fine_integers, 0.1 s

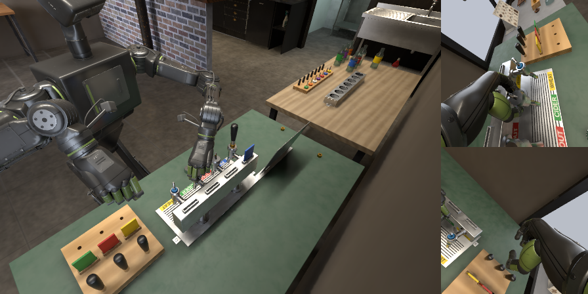R 481 -283 1137, 1 1 -100, 100 -2 1, 15, tips 17 26 106, 17 68 108, 6 43 74, -10 41 66, -22 39 59. L 505 -26 965, 0 0 -100, -22 98 0, 33, tips 15 -22 124, 23 -72 125, 6 -69 125, -10 -40 60, -21 -40 54. Base. Camera 817 -446 1590, -34 64 -69, 87 49 3
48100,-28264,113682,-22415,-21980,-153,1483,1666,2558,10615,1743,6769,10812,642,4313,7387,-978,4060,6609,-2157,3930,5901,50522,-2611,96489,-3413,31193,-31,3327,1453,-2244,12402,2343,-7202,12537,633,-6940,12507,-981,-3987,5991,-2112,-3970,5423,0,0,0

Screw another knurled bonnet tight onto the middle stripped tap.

48073,-28199,113719,-22425,-21998,-137,1541,1735,2517,10699,1741,6764,10815,643,4351,7321,-979,4061,6621,-2154,3931,5875,50238,-2639,96474,3251,31295,-129,1859,1504,-2688,12353,2343,-6796,12485,633,-6634,12455,-927,-3987,6001,-2076,-3966,5385,-12,15,4
